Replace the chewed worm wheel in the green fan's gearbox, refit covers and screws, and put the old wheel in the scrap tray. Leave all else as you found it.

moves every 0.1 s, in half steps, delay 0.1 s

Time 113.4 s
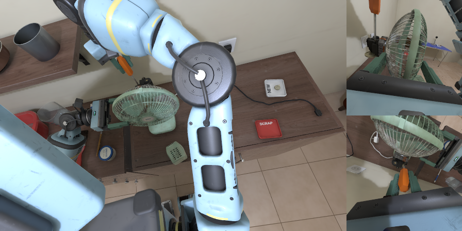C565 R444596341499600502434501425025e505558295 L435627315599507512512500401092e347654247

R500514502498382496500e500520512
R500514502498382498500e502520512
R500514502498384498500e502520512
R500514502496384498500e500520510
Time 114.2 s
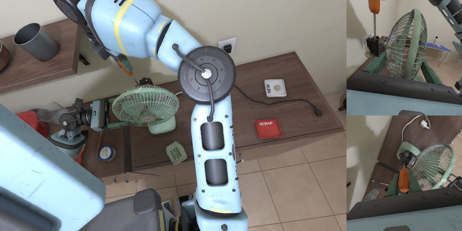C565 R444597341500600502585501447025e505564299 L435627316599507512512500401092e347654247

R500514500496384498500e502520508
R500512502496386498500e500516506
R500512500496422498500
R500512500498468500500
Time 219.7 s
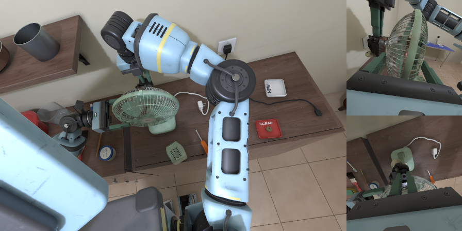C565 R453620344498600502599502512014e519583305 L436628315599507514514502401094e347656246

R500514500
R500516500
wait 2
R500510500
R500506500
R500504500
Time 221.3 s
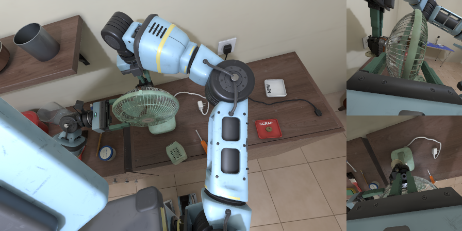C565 R453620345498600501599501512014e518584306 L436628315599507514514502401094e347656246

hold
hold
R500498500
hold
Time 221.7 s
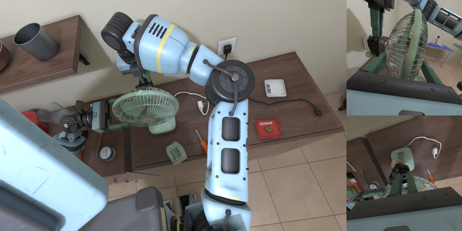C565 R453620344498600501599501512014e518584306 L436628315599507514514502401094e347656246

R500496500
R500496500
R500496500
R500496502
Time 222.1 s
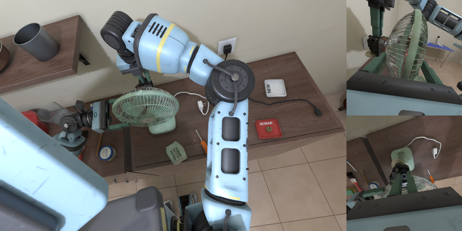C565 R453620344498600501599502512014e518583306 L436628315599507514514502401094e347656246

hold
R500500500
hold
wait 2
R500500500504500500500
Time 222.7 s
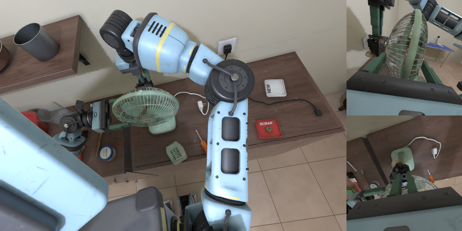C565 R453619344498600502599502512014e518583305 L436628315599507514514502401094e347656246

R500500502506500500500
R500500502506500500500
R500500500506500502500
hold
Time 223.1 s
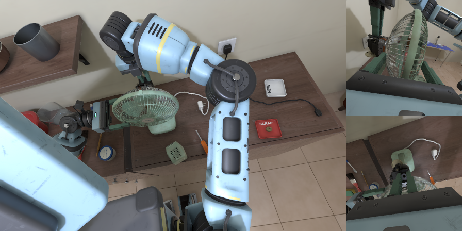C565 R453619345498600505599501512014e519583305 L436628315599507514514502401094e347656246

R502500500502500500500
hold
hold
hold
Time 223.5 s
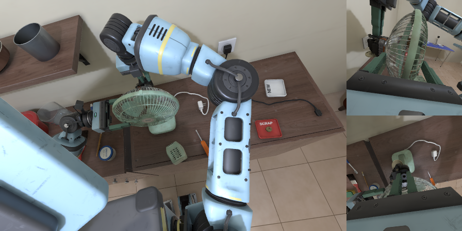C565 R453619344498600507599501512014e520583305 L436628315599507514514502401094e347656246

R500500502500500502500
R500500502502500504500
R500502500
hold
hold
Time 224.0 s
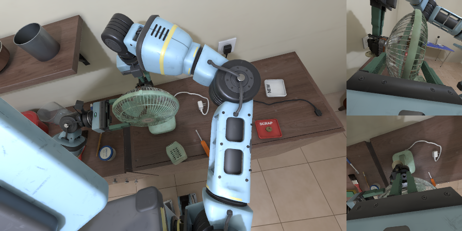C565 R453619345496600508599503512014e521583305 L436628315599507514514502401094e347656246

R500502500
hold
R500502500
R500502500
R500504502
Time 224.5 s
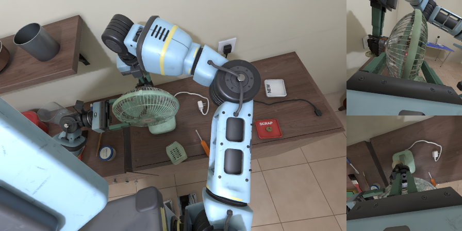C565 R453620344496600508599503512014e521584305 L436628315599507514514502401094e347656246

Re502496498
R500502500
hold
hold
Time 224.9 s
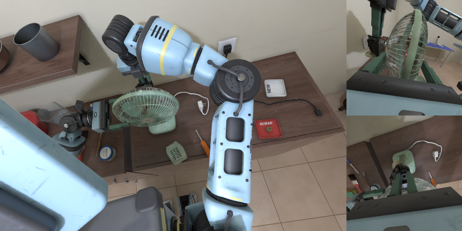C565 R453620345496600508599503512014e521583305 L436628315599507514514503401094e347655246

hold
hold
hold
hold
R500498500502500500500
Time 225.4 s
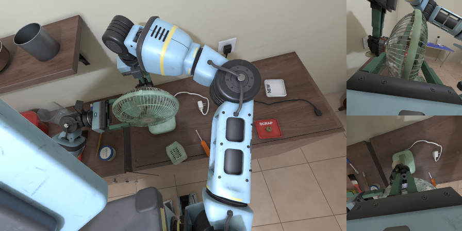C565 R453620345496600508599503512014e521583305 L436628315599507514514502401094e347655246

R500498500504500500500
hold
R500498500
hold
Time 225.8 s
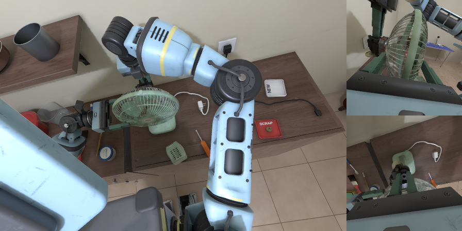C565 R453620344497599510599502512014e521583305 L436628315599507514514502401094e347655246

hold
hold
hold
hold
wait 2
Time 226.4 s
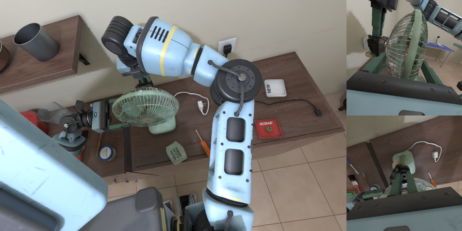C565 R453620344496599510599502512014e521583305 L436628315599507514514502401094e347655246

hold
hold
hold
hold
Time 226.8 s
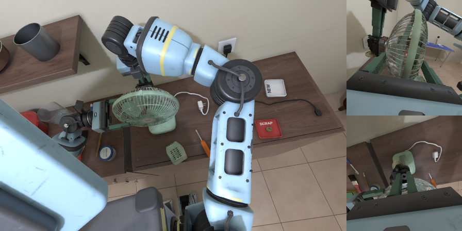C565 R453620344496599510599503512014e522583305 L436628315599507514514502401094e347655246

hold
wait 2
R502500500
hold
hold
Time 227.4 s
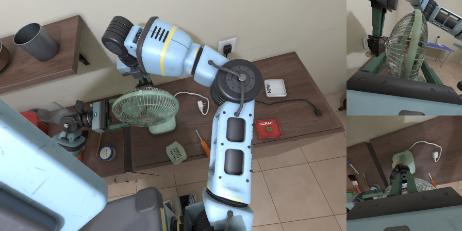C565 R453620344496599510599503512014e522583305 L436628315599507514514502401094e347655246

R500502500
hold
hold
hold
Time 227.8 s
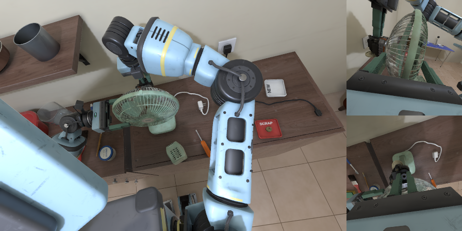C565 R453620344496599510599503512014e522583305 L436628315599507514514502401094e347655246

hold
hold
R500502500498500500500
hold
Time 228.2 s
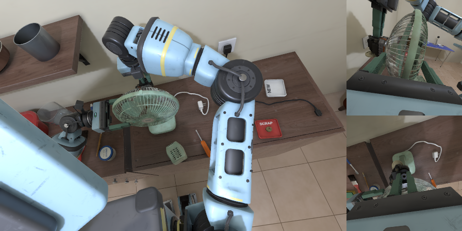C565 R453620344496599510599503512014e522583305 L436628315599507514514502401094e347655246

hold
hold
hold
R500496500498500492500
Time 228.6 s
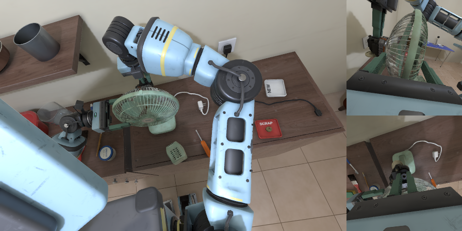C565 R453620344496600509599503512014e522583305 L436628315599507514514502401094e347655246

R500494500498502488500
R498494500504502490500
R500496500510500492500
hold
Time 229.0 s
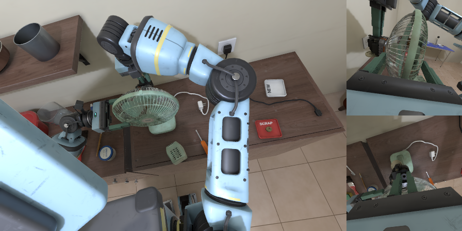C565 R453619344503600509599496511014e518582305 L436628315599507514514502401094e347655246

hold
R500502502498500502500
R500502502496500502500
R502502500494500502500
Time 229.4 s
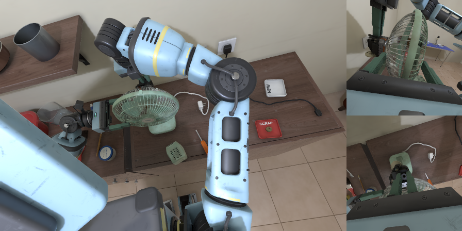C565 R453619344504599512599495511014e518581305 L436628315599507514514502401094e347655246

R500502500496500502500
hold
hold
hold
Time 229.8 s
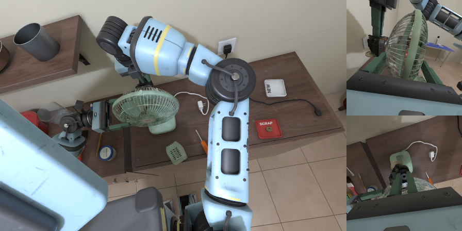C565 R453620344503600509599496511014e518582305 L436628315599507514514502401094e347655246

hold
hold
R500500500498500500500
R502500500496500502500
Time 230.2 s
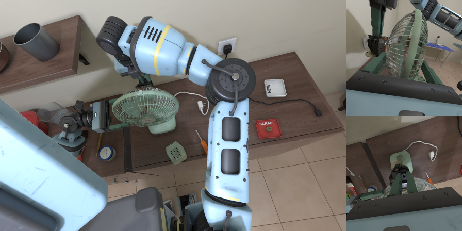C565 R453620344503600509599496511014e518582305 L436628315599507514514502401094e347655246

hold
R500502502498500502500
R500502500496500502500
R500502500496500502500
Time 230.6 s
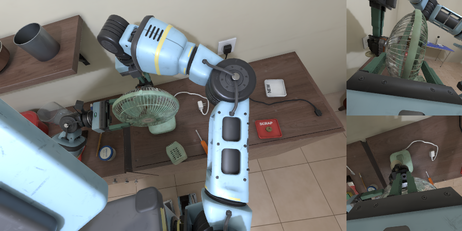C565 R453620344502600507599498511014e518582305 L436628315599507514514502401094e347655246

R500500500496500502500
hold
R500502500498500502500
hold
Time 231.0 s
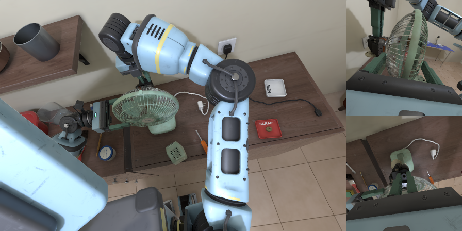C565 R453620344500600504599499511014e518583305 L436628315599507514514502401094e347655246

R500500502498500500500
R500500502
hold
hold
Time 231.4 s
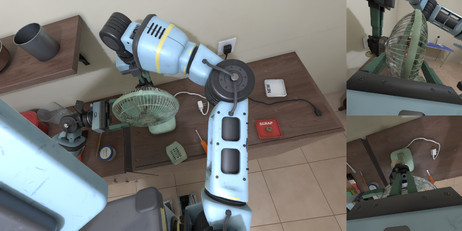C565 R453620345500600503599500511014e518583305 L436628315599507514514502401094e347655246

R502502500498500502500
hold
R500504500498500502500
hold
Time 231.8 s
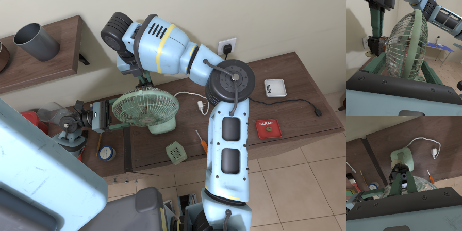C565 R454620345499600502599501511014e518583305 L436628315599507514514502401094e347655246

R500506500
R500506500
R500508500
R500508500
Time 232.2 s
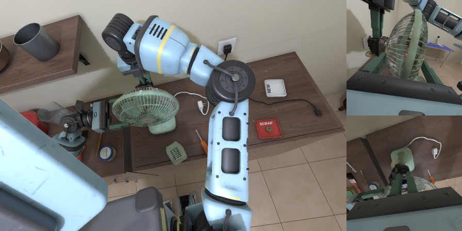C565 R453621344498600502599501511014e519584306 L436628315599507514514502401094e347655246

R500510500
R500514500
R500518500
R500520500
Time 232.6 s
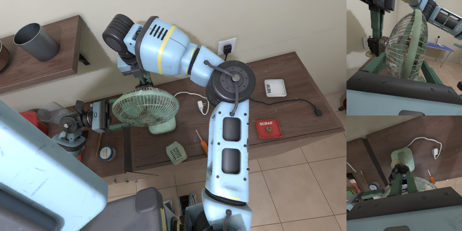C565 R453622345498600502599502512014e519584306 L436628315599507514514502401094e347655246

R500522500
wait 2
R500516500
R500508500e498496500
R500502498
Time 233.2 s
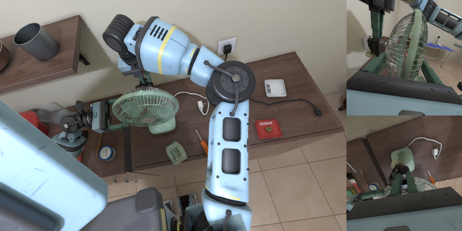C565 R453622345498600502599502512014e519585306 L436628315599507514514502401094e347655246

R500496498
R500494498
hold
hold
R500494498498500500526
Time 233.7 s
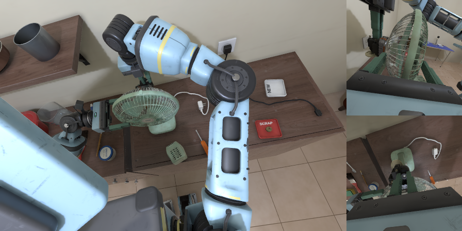C565 R453622345498600502599501512014e519584305 L436628315599507514514502401094e347655246

hold
hold
hold
R500504502
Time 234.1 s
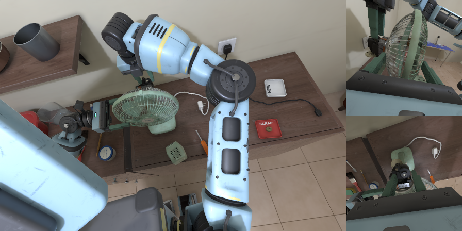C565 R453621344498600502599502512040e519583305 L436628315599507514514503401094e347655246

hold
hold
hold
R508488502502498502500
R520466508506498508500
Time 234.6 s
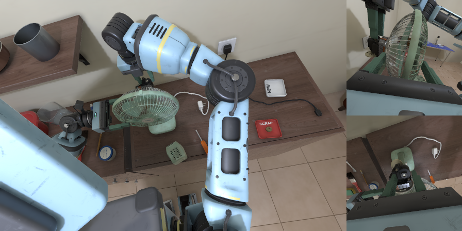C565 R453621344498600501599502512040e518583305 L436628315599507514514502401094e347655246

R548464517510494520500
R584484529516488534500
R608508533523486544500e647546452
R612522527527484548500e651556432
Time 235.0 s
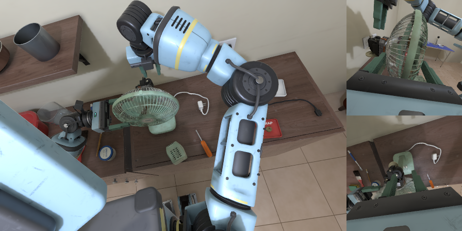C565 R467616349479597511596519519040e542588299 L436628315599507514514502401094e347655246

R602538515537490542500e645560410
R592554505552502529500
R582562493560508521500
R572566483560510519500
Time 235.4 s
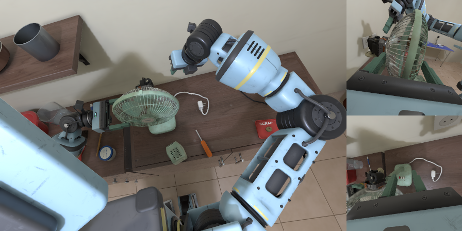C565 R487623352455583534588535531040e565598283 L436628315599507514514502401094e347655246

R562564477556510517500
R540546479540506513500
R522526488522502510500
R516520496514502506500
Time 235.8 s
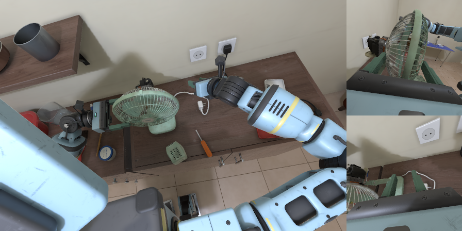C565 R500636348450557566587531539040e582603258 L436628315599507514514502401094e347655246

R516518496514504504500
R516518494516504504500
R516518494516502504500
R518518492514502504500
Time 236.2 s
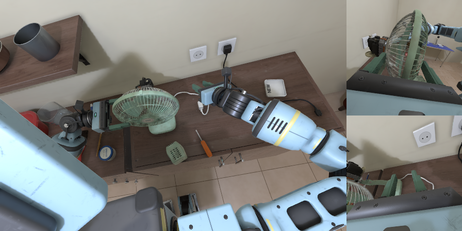C565 R503640346450547573587530540040e584603252 L436628315599507514514502401094e347655246

R516518492514502506500
R516518494516502506500
R514516492514504504500
R510514490514502504500
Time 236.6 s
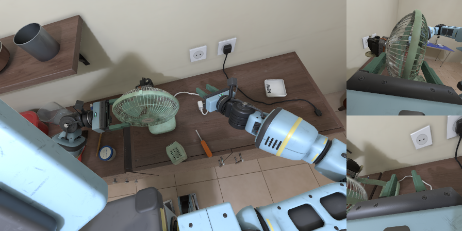C565 R507644345450536578586528542040e585603248 L436628315599507514514502401094e347655246

R510514490514502504500e504514486 Le500502500
R510514490514502504500
R510512490514502504500
R508516488514502504500
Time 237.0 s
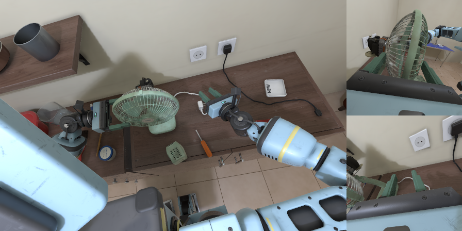C565 R509647342450526583586526543040e586605245 L436628315599507514514502401094e347656246

R510514488514504504500
R510514488514502504500
R510514488514502504500
R508514490514502504500
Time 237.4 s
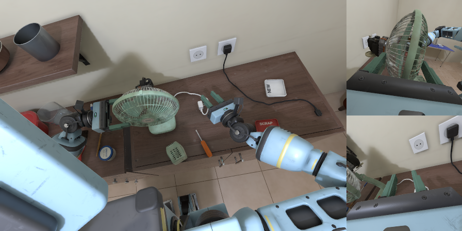C565 R511651339451516586586524544040e586606244 L436628315599507514514502401094e347655246

R508530470512502502500
R505558436512504494500
R499572408512504490500
R489570400512504490500
